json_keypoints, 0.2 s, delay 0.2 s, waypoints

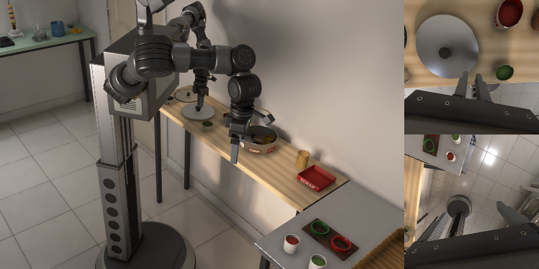R 518 -394 477, 0 0 -100, 0 -100 0, 110. L 147 495 108, -1 0 -100, 62 -79 0, 18. Base. Camera 673 -1411 1185, -22 81 -54, 96 28 4
{"right": {"points": [518.3, -393.8, 597.1, 518.1, -328.8, 477.1, 518.0, -458.8, 477.1]}, "left": {"points": [147.3, 495.1, 227.7, 158.4, 480.1, 107.7, 135.0, 509.8, 107.7]}, "base": [0.0, 0.0, 0.000]}

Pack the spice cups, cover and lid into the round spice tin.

{"right": {"points": [516.9, -394.3, 596.9, 516.9, -329.3, 476.8, 516.8, -459.3, 476.9]}, "left": {"points": [145.9, 495.2, 227.7, 158.0, 480.2, 107.7, 134.7, 509.9, 107.6]}, "base": [21.3, 1.9, 0.189]}
